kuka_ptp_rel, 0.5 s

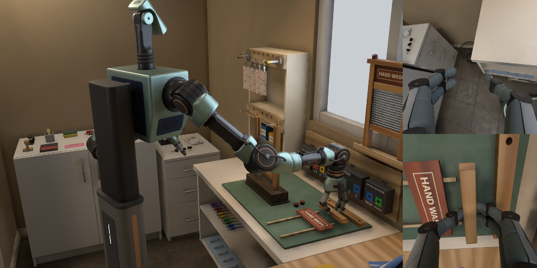R joints 29 35 56 30 -89 3, 520 -535 49, 0 -1 -100, 93 -36 0, 18, tips 0 -18 145, 12 17 146, -12 17 146. L joints -24 16 132 0 -72 84, 419 307 113, 60 14 -79, -19 -93 -31, 49, tips 0 33 145, 12 -33 146, -12 -33 146. Torso joints 801. Base. Camera -719 -1260 803, 60 74 -30, 77 -64 -3

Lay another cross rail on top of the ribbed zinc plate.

R: PTP_REL {A1 -16.12, A2 2.00, A3 25.45, A4 -9.13, A5 7.74, A6 18.62}
R: GRIP(2.9)
L: PTP_REL {A1 0.01, A2 0.08, A3 -0.01, A4 0.05, A5 0.00, A6 0.05}
